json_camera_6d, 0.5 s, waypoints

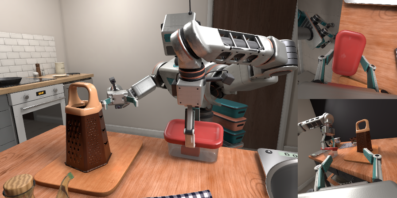R -114 25 812, 25 21 -94, -97 8 -24, 115. L 132 93 586, 14 84 52, -33 53 -78, 97. Camera 315, -2 -97 -23
{"right": {"position": [-0.114, 0.025, 0.812], "rotation": [-0.025, -0.974, -0.226, -0.968, 0.080, -0.238], "gripper": 0.115}, "left": {"position": [0.132, 0.093, 0.586], "rotation": [0.935, 0.065, -0.350, -0.329, 0.531, -0.781], "gripper": 0.097}}

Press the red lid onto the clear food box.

{"right": {"position": [-0.114, 0.024, 0.812], "rotation": [-0.024, -0.974, -0.226, -0.968, 0.079, -0.239], "gripper": 0.115}, "left": {"position": [0.137, 0.102, 0.598], "rotation": [0.934, 0.067, -0.351, -0.354, 0.296, -0.887], "gripper": 0.087}}
